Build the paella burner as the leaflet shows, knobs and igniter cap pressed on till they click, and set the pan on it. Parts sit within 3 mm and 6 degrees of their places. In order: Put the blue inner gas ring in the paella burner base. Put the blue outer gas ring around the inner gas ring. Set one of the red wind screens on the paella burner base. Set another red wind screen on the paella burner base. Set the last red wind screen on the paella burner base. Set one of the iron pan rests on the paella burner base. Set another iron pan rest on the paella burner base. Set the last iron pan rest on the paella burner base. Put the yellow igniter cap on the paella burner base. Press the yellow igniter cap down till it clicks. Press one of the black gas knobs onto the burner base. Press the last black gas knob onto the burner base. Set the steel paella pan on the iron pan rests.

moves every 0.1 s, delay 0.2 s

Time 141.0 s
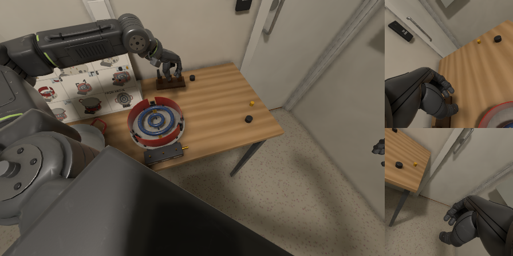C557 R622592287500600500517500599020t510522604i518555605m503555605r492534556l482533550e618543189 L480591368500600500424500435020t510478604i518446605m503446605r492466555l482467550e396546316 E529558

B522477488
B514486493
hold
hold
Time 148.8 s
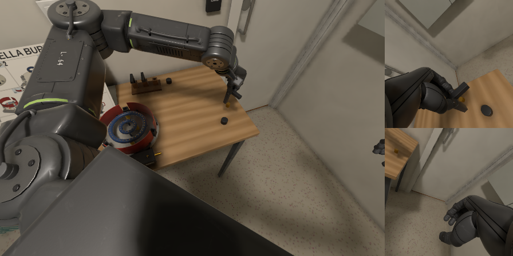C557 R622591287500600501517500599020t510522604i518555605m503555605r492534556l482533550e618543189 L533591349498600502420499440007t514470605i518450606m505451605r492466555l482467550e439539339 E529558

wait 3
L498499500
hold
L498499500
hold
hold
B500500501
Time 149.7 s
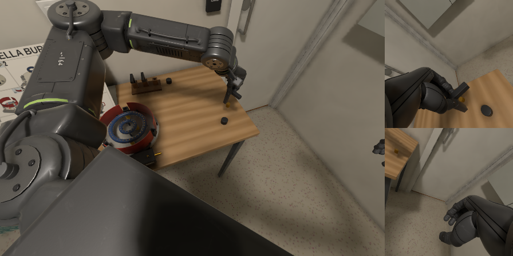C557 R622591287500600501517500599020t510522604i518555605m503555605r492534556l482533550e618543189 L532591349498600502420500440007t514470605i518450606m505451605r492466555l482467550e439539339 E529558

B500499506
B500498513
B500497520
B500496526
B501496532
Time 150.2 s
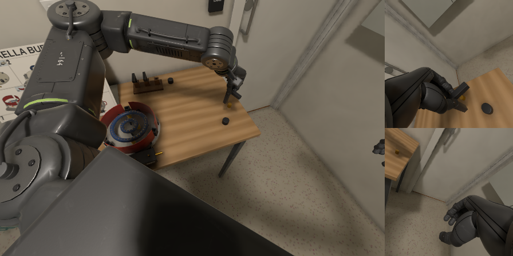C557 R622591287500600501517500599020t510522604i518555605m503555605r492534556l482533550e618543190 L532591349498600502420500440007t514470605i518450606m505451605r492466555l482467550e438539339 E529558

B501495538
B500494545
B500493550
B501492555
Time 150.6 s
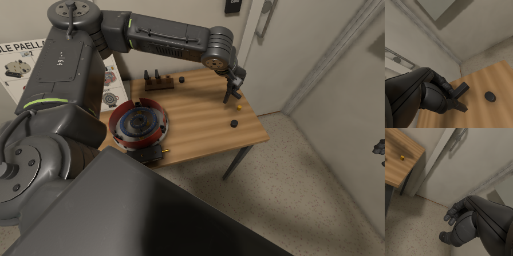C557 R622591287500600500517500599020t510522604i518555605m503555605r492534556l482533550e619543191 L532591349498600502420500440007t514470605i518450606m505451605r492466555l482467550e437539338 E529558

B501491560
B501490565
B501490569
B501490572
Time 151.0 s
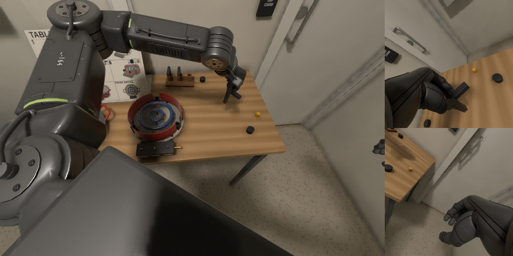C557 R622591287500600500517500599020t510522604i518555605m503555605r492534556l482533550e619543192 L532591349498600502420500440007t514470605i518450606m505451605r492466555l482467550e436539338 E529558

B502490575
B502489578
B501488580
B501488582
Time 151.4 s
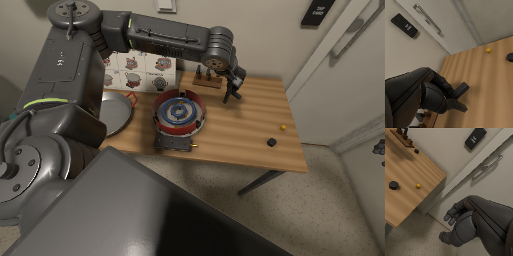C557 R622591287500600501517500599020t510522604i518555605m503555605r492534556l482533550e620543193 L532591349498600502420500440007t514470605i518450606m505451605r492466555l482467550e436539337 E529558

B502488583
B502488583
B501489583
B501489582
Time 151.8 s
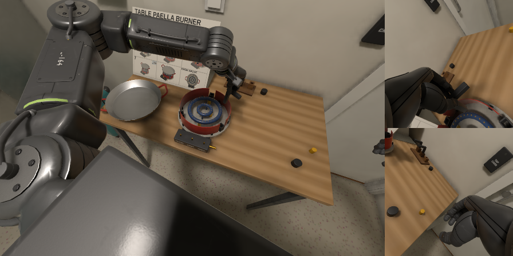C557 R622591287500600501517500599020t510522604i518555605m503555605r492534556l482533550e620543193 L532591349498600502420500440007t514470605i518450606m505451605r492466555l482467550e436539337 E529558

B502488581
B502488580
B501489577
B501490574
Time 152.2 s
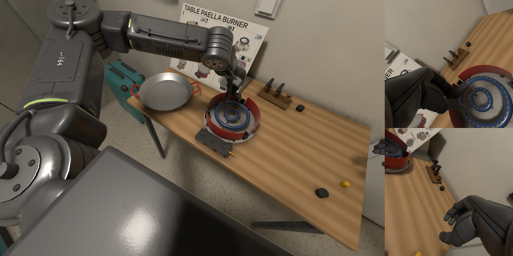C557 R622591287500600500517500599020t510522604i518555605m503555605r492534556l482533550e620543193 L532591349498600502420500440007t514470605i518450606m505451605r492466555l482467550e436539337 E529558

B501490571
B501491568
B501491563
B501491558
